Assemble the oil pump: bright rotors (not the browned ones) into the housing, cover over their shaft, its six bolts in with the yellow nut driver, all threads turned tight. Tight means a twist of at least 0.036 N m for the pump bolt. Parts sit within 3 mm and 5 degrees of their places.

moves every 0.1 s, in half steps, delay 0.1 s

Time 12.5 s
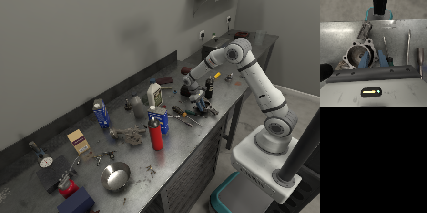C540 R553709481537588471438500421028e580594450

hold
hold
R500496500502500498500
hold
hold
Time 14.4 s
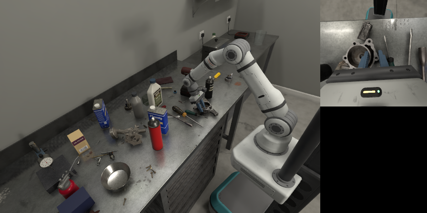C540 R553711481538588471438501421028e580595450

hold
hold
hold
R502494500
R502488500
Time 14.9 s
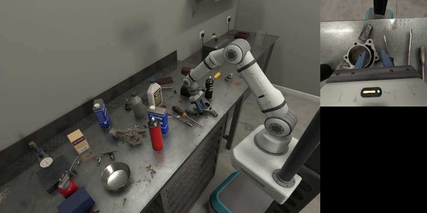C540 R553711481538588471438501421042e580595450

R500472500
R500458500
R503442503502502500500
R510434510502502500503
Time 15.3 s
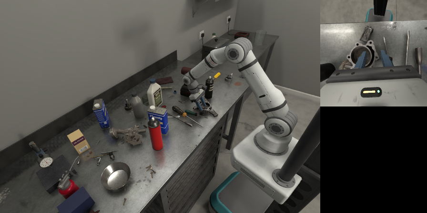C540 R553706481538588471438501421042e581592448

R523428527503504503500
R538430545505508503500
R556432565507512504500
R569434580509514504500
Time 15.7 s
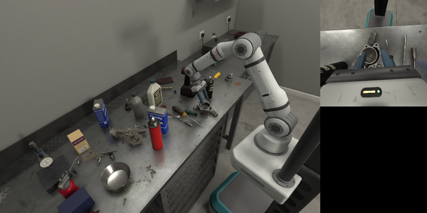C540 R557692486535589472436502424045e589586445

R575434590511516504500
R575434591511516506500
R577434592511516504500
R577434592511516504500
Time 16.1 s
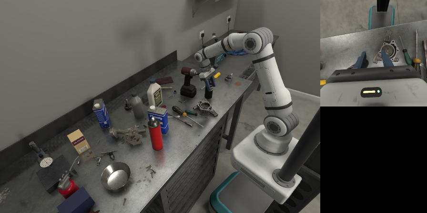C540 R572678503529592475428504431045e600582447

R577438592511516504500
R575444591513518505500
R574464593513518505500
R572486595513518507500
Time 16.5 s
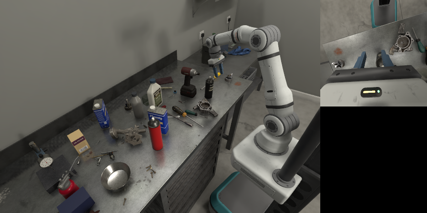C540 R588666521523595479420506441045e609582451

R571516597511518506500
R571540599513518505500
R569556600513518505500
R569562600513518505500
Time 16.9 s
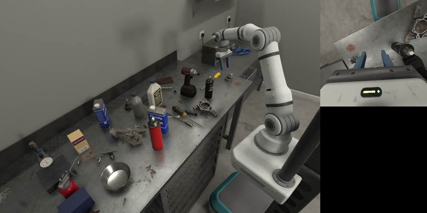C540 R604669543516598486412508454045e616590465

R569564600513518507500
R569566600515520507500
R564564593515518505500
R557564580511516504500
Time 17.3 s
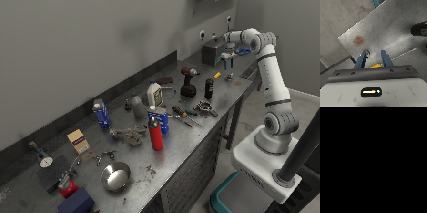C540 R617680561510599491407507465045e621599475

R540558560509510504500
R527552538505506503500
R514536519504504501500
R505524507
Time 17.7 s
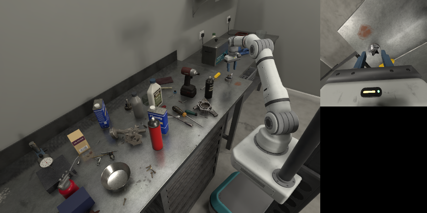C540 R626692573507600497404506473045e626610485

R502510500
R500504498
hold
hold
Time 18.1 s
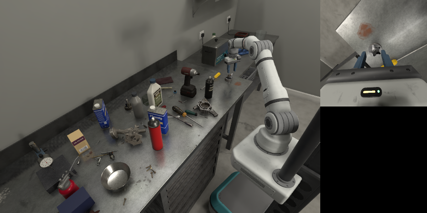C540 R627695574507600497404506474045e626612486

hold
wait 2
R500510500
R500522500
R502538500500498500500
